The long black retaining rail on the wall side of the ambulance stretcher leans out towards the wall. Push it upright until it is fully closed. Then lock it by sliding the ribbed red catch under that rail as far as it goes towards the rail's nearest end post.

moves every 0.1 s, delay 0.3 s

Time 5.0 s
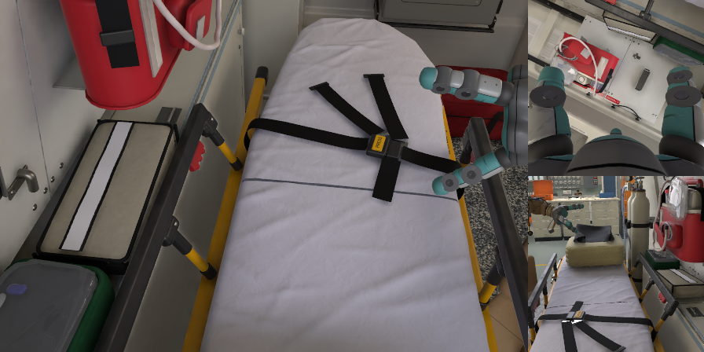C543 R549587368415533540456495410133t500420620i570540620m430540620e647492375

hold
R499503508498502499500t500504500i497498500m503498500
R497508520494505498500t500507500i494496500m506496500
R495515535489509497500t500510500i491495500m509495500
R493522546484513496500t500511499i491495499m509495499
R489527551480514497500t500511499i491495499m509495499
R485531550477515498500t500511499i491495499m509495499
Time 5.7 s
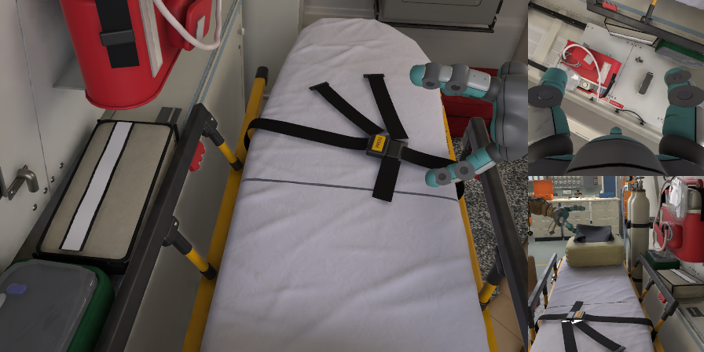C543 R548589374417537542451490413129t500425620i565538620m435538620e646492375

R480533546476514500500t500511500i491495500m509495500
R474534541475513503500t500511500i490494500m510494500
R468534537476512505500t500512500i489494500m511494500
R462534532477510506500t500511500i490494500m510494500
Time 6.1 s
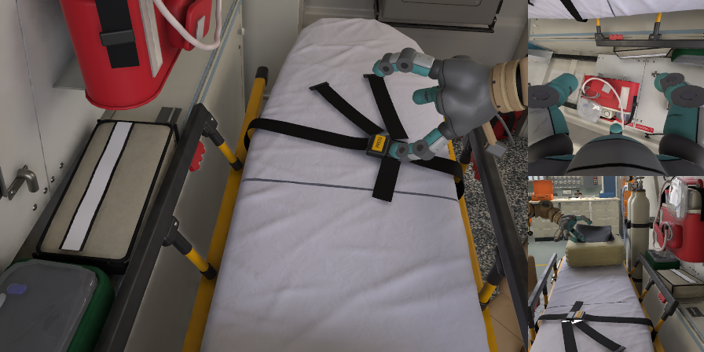C543 R543602395428554544435468431104t500438619i554531619m446531619e638493378

R458533527479508507500t500504500i495497500m505497500
R455532523481506508500t500513497i484491496m516491496
R453531520483505508500t500502500i499499500m501499500
R451530518484504508500t500504500i495497500m505497500
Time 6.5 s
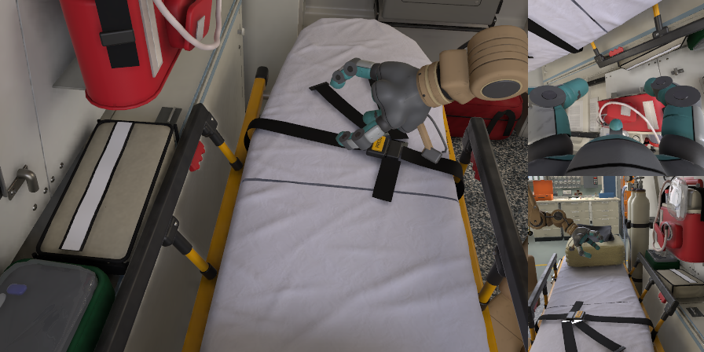C543 R528617410429562535430443458079t500451619i544525620m456525620e617501385

R450529516485504509500t500497501i503502501m497502501
R449529513486503509500t500498501
R448529511486502508500
R448529508487501508500
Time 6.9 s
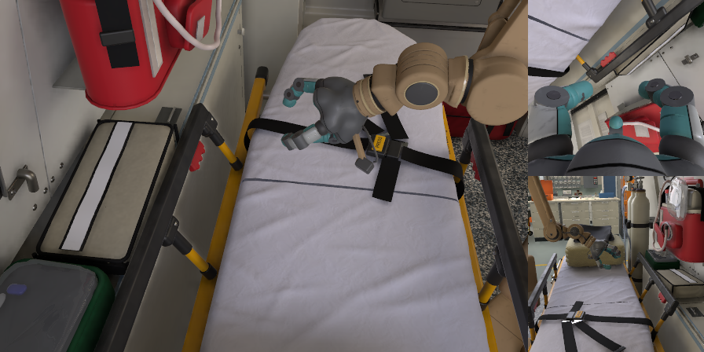C543 R508630418424560525435426480067t500456619i538522619m462522619e598515394

R451527506489501508500
R457524504491500506500
R466518502493500505500
R476512500495500504500
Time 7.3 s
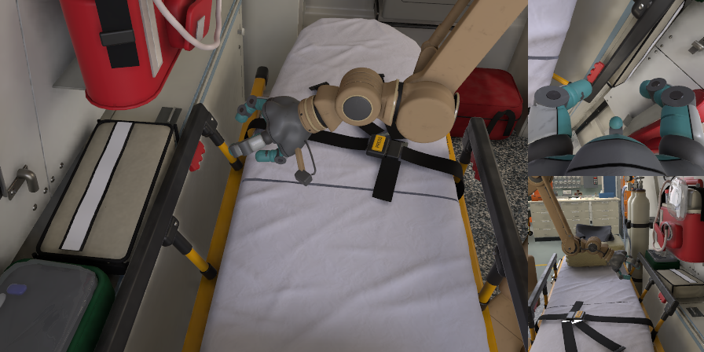C543 R486643423418554516445417497070t500454620i539523619m461523619e585532400

R487506499497500502500
R495502499
hold
hold
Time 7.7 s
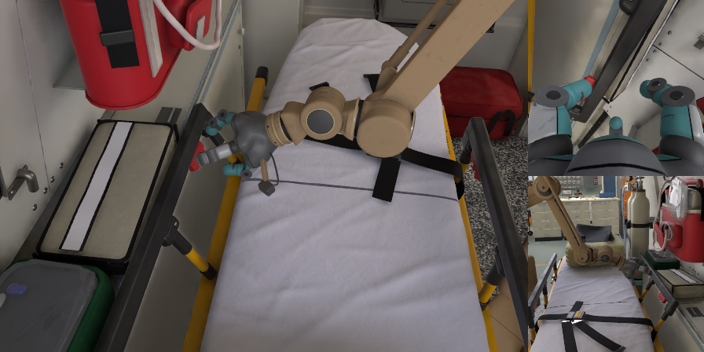C543 R473650424414550512451413506071t500454620i540523619m460523619e578546402

hold
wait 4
R490506502
R479513504
R471520506
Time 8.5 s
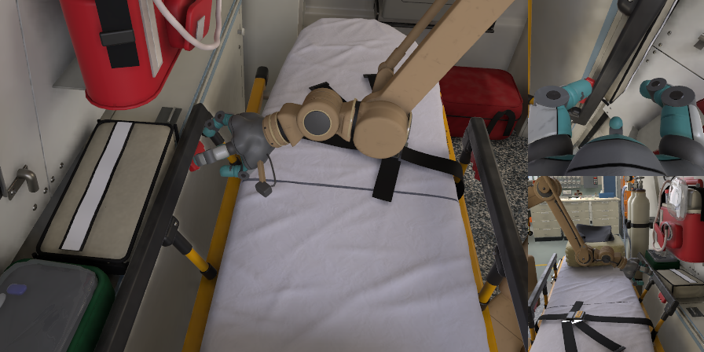C543 R472650424414550511450413507071t500454620i540523619m460523619e577547402

R468521506
R470519505500499501500
R475515504
R483510503
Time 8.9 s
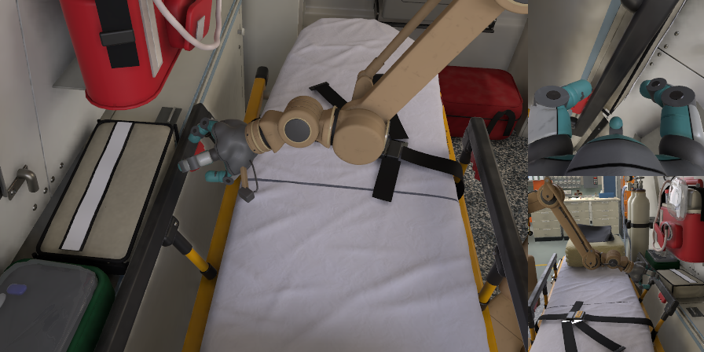C543 R463657426414550511450413507071t500454620i540523619m460523619e575555403

R489506502
R495502501
hold
Rm499501501
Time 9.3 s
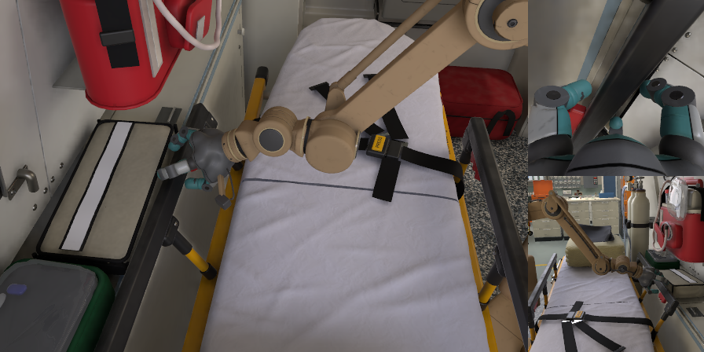C543 R453663427414549510451413506071t500454620i540523619m461523619e572567403

hold
Rt500502500i499499501m500500501
Rt500505500i496498500m504498500
Rt500509500i493496500m507496500
Rt500511500i491495500m510494500
Rt500512500i490494500m511494500
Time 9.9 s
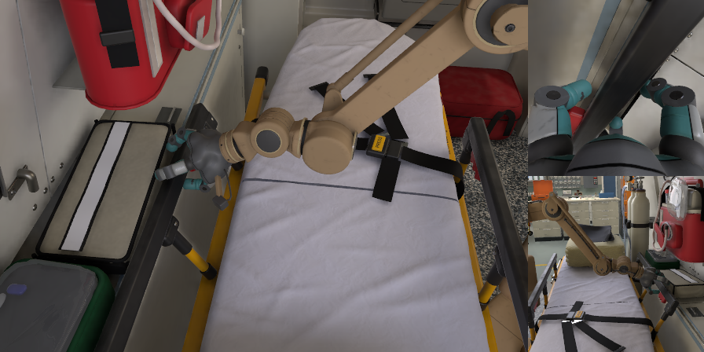C543 R452663427414549511451413506071t500454620i540523619m460523620e572568403

Rt500510500i490494500m511494500
Rt500502499i493496500m507496500
Rt500511494i489494493m511494493
Rt500521487i479488484m521488483
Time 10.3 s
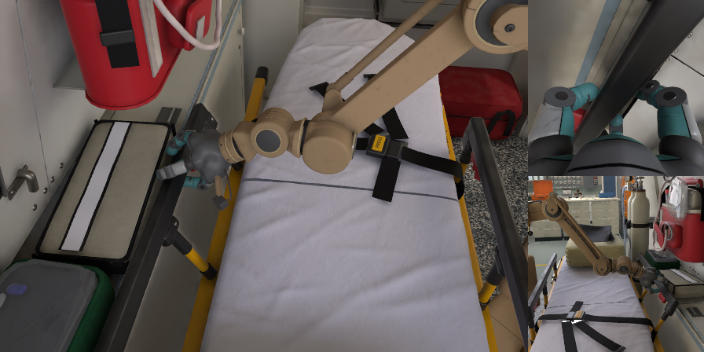C543 R452663427414549510451413506053t500463620i532519620m468518620e572568403

Rt500528482i474485476m526485475
Rt500527483i477486480m523486479
Rt500527484i479487482m521487481
Ri480487482m520487482
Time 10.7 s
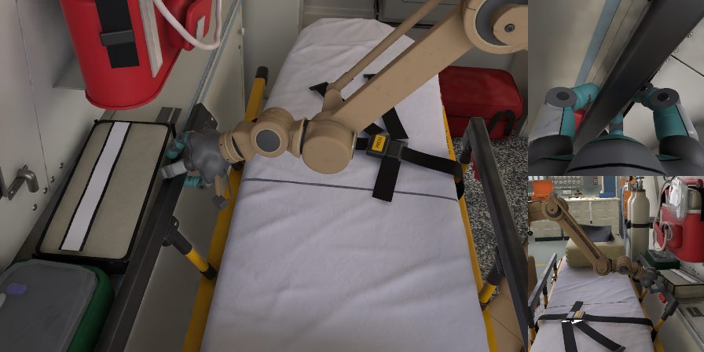C543 R452663427414549510451413506044t500463620i526515618m474515619e572568403

Ri481487483m520487483
Ri481487483m519487483
Ri481487483m519487483
R506497499500500502500i481487483m519486483
R512493498501500505500i481486483m519486483
R520489497501500507500i482486483m518486483
R527487496501500509500i483486483m517486483
R529488496501500510500t500528483i484486484m516486484
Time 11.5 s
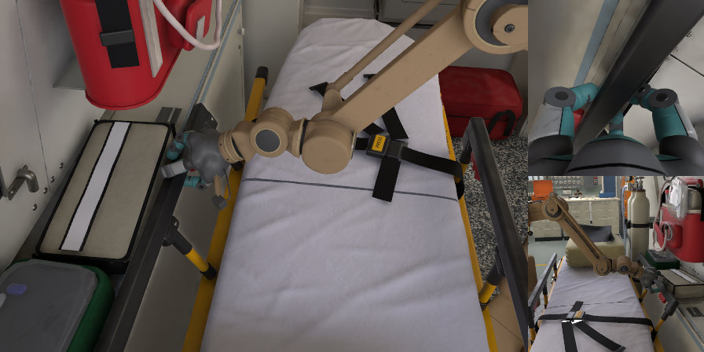C543 R452663427413548510452413506041t500463620i524514617m476514617e572568403

R530490496501500509500i485486485m516486485
R530492496501500508500i486486485m515486485
R530494496501500507500t500530482i486486486m514486486
R526496497501500506500t500530483i481489483m519489482
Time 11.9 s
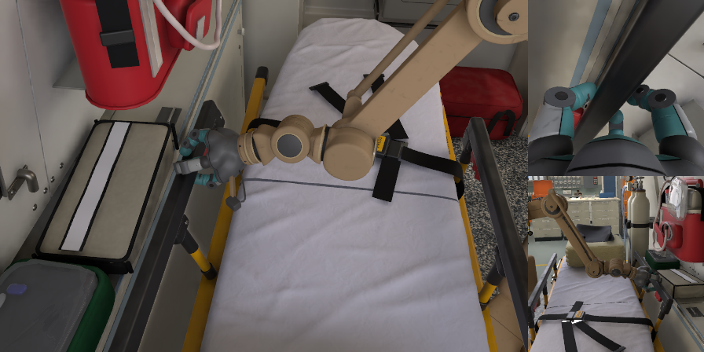C543 R458659427408538511462408505039t500461621i522513616m478513617e572565404

R522497497500500504500
R517498498500500501500
R514499498
R511500499
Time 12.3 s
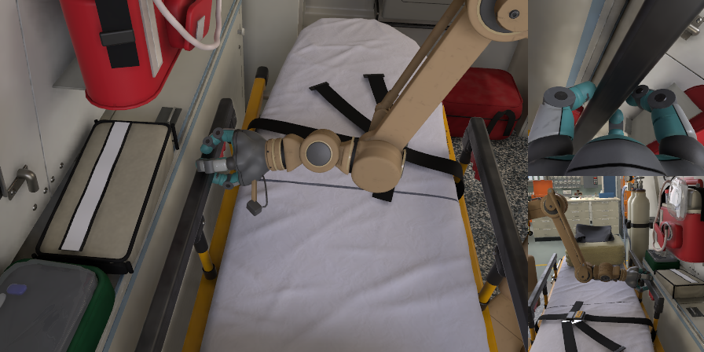C543 R469657425403522512478402503039t500460621i522512616m479512616e572565405

R509500499
R508500499
hold
R507501500
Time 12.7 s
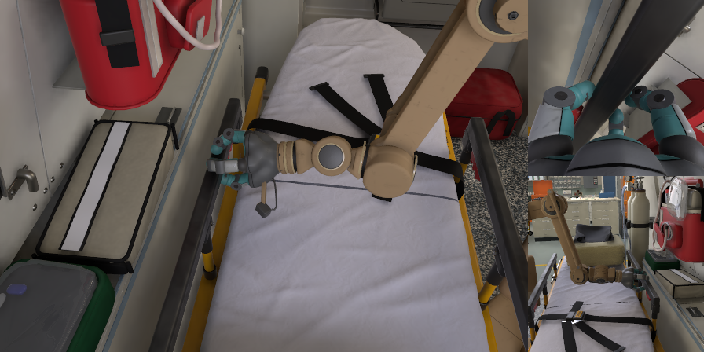C543 R473656425402518513482402502038t500459622i520512615m480512615e573565405

R508501499
R509501499
R510501499
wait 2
R505501499t500529484i486492487m515492487
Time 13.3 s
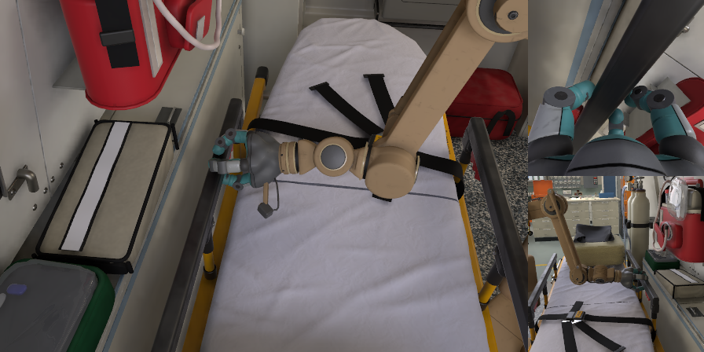C543 R474656424402518513482402502037t500459622i520512615m480512615e572565405

R502501500t500518492i497498497m503498497
R501501501t500503497i513507503m487507503
R501501504t500497498i518511505m481511505
R499500509499500494500t500497498i521512505m479512505
R496498514499500492500t500496499
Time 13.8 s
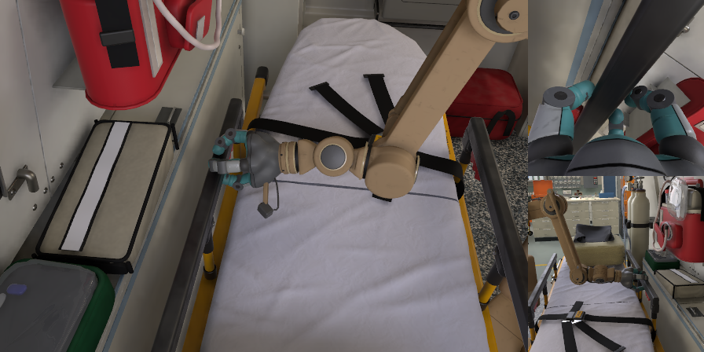C543 R474656424402518513482402502038t500458622i520512615m480512615e573565405

R494498518499500492500i506504500m494504500
R494499519499500493500i501501500m499501500
R498499517t500501500
R501499514
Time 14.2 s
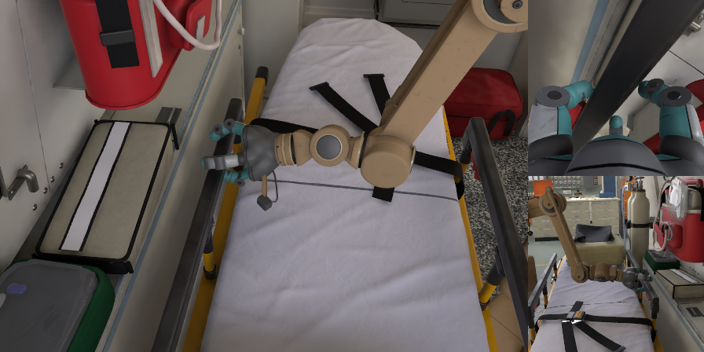C543 R473656429404526512474403503069t500455619i539522620m461522620e574563407

R502499516
R502499519
R502500519
R502500518t500502500
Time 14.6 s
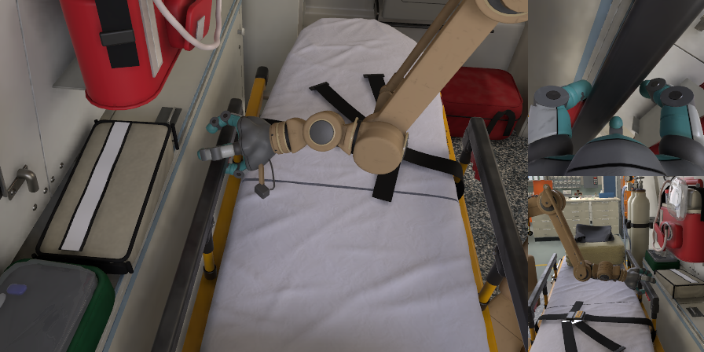C543 R471656434406531512469405505070t500454619i539523620m461523620e575561410

R502499515
R501499512t500502500
R501499511
R501499513
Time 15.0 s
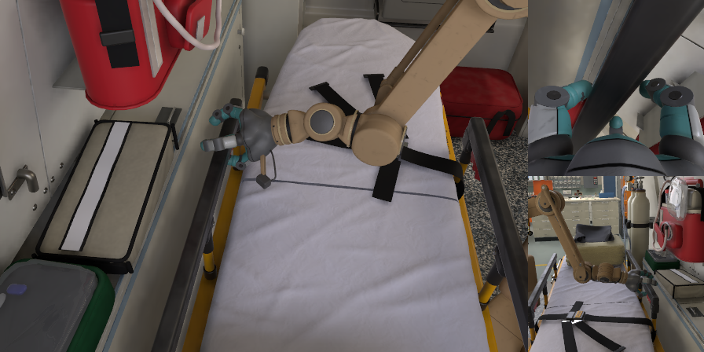C543 R472656440406531512469405506069t500455619i539523620m461522620e576561413

R501499513t500503500
R501499513
hold
hold
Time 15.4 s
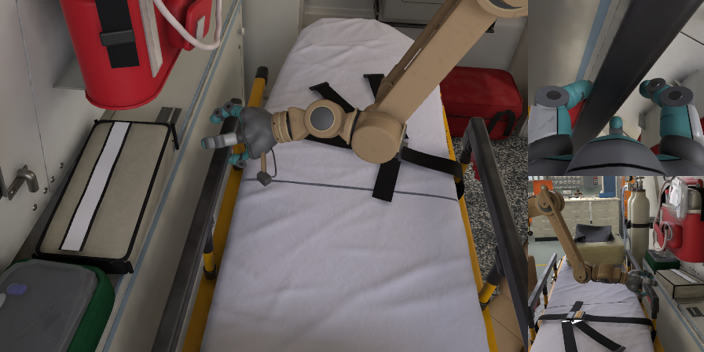C543 R472656441406532511469405508069t500454620i539523620m461522620e576561414

R501500503t500501500i502501500m498501500
R504499494506499499500t500497500i505503500m495503500
R514496491505498495500t500492500i508504500m492504500
R525492489503498489500t500486500i510506500m490506500
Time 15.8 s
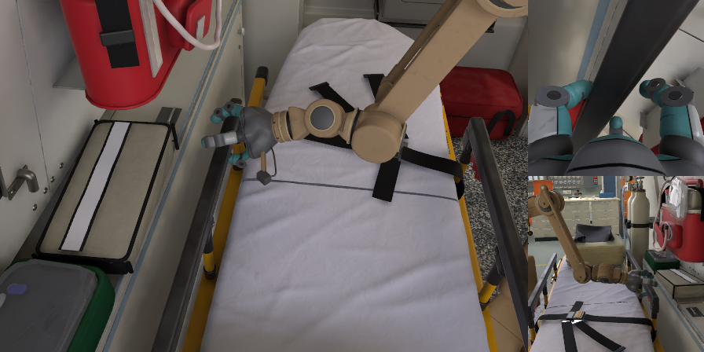C543 R472656441406532511469405509069t500454620i539523620m461522620e577561414

R532484487500500483500t500483499i510506500m489506500
R533476486497503479500t500486500i511506500m489506500
R534471487496505477500t500489500i511506500m489506500
R535469489496505476500t500490500i511506500m489506500
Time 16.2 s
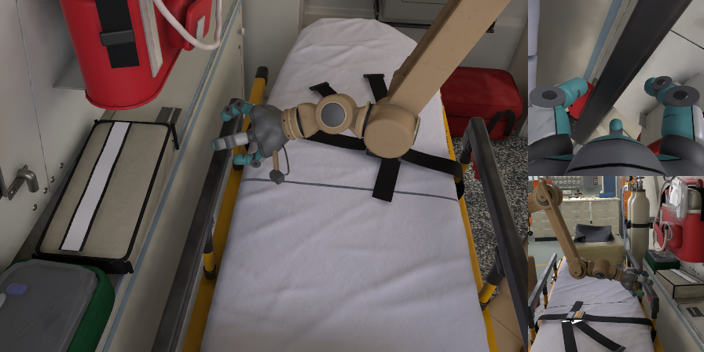C543 R480654439410541512459409507087t500446620i546527620m454527620e578555413

R536469490496505476500t500490500i511506500m489506500
R536469491496505477500t500489499i511506499m489506499
R530474493496505480500t500493500i510506499m491505499
R523480494497504484500t500494500
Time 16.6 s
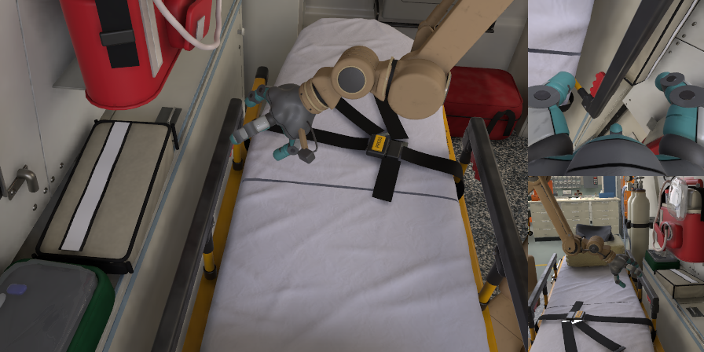C543 R492644434426566513435425514111t500433620i557533620m443533620e588531407

R512489496498502491500i503502500m497502500
hold
R500499499
hold
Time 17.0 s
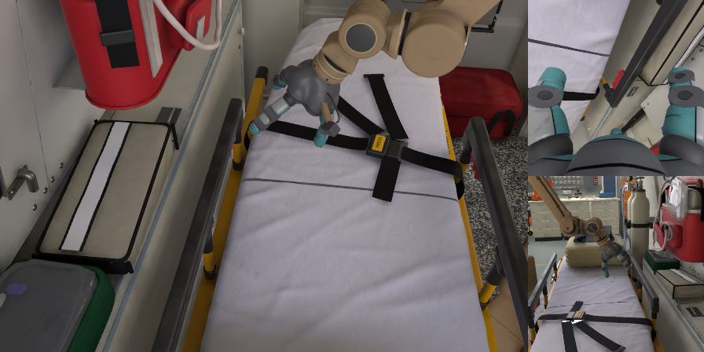C543 R506633430451586514417449523133t500421620i570540619m431540619e599516401

hold
hold
hold
hold
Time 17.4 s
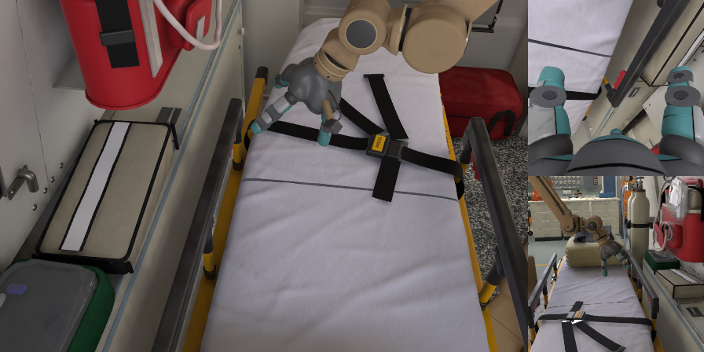C543 R506632430452587513417450523133t500420620i570540620m430540619e600515401

hold
hold
hold
hold
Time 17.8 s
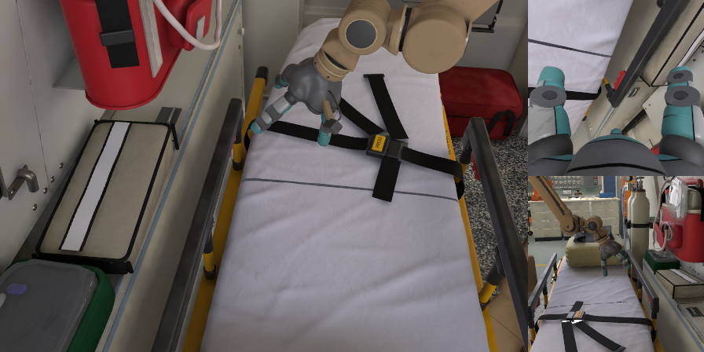C543 R506632430452586513417450523133t500420620i570540620m430540620e600515401

hold
hold
hold
hold
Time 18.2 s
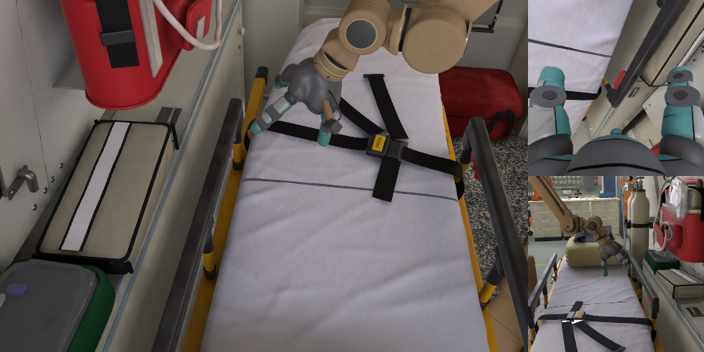C543 R506632430452586513417450523133t500420620i570540620m430540620e600515401

done
